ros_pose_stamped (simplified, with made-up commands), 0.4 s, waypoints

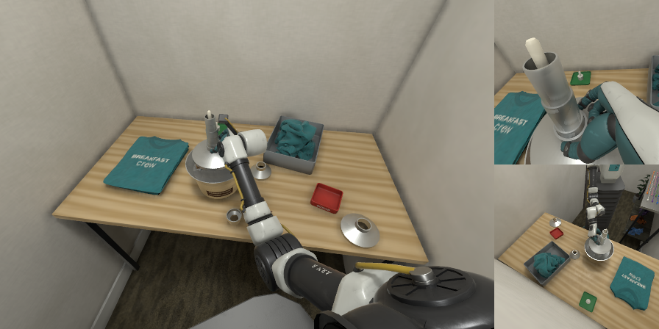R 666 -162 235, 42 61 -67, 82 -57 0, 32, tips 14 14 124, 15 78 125, 6 44 63, -10 41 57, -21 40 52. Base. Head -23 46. Camera 67 -34 750, 64 -27 -72, -39 -92 0
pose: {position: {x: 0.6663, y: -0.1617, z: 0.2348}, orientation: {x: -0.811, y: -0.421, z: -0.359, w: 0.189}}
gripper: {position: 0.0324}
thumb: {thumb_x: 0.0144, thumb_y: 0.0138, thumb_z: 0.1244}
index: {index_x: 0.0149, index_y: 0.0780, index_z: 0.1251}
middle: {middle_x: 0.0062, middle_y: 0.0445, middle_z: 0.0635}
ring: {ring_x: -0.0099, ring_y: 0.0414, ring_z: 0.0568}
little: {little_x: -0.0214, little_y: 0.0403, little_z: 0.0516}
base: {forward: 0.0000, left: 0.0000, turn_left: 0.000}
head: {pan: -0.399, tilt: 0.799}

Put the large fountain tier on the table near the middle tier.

pose: {position: {x: 0.6664, y: -0.1616, z: 0.2944}, orientation: {x: -0.811, y: -0.421, z: -0.359, w: 0.189}}
gripper: {position: 0.0176}
thumb: {thumb_x: 0.0174, thumb_y: 0.0368, thumb_z: 0.1204}
index: {index_x: 0.0173, index_y: 0.0562, index_z: 0.1204}
middle: {middle_x: 0.0062, middle_y: 0.0444, middle_z: 0.0633}
ring: {ring_x: -0.0101, ring_y: 0.0435, ring_z: 0.0555}
little: {little_x: -0.0212, little_y: 0.0408, little_z: 0.0509}
head: {pan: -0.397, tilt: 0.799}
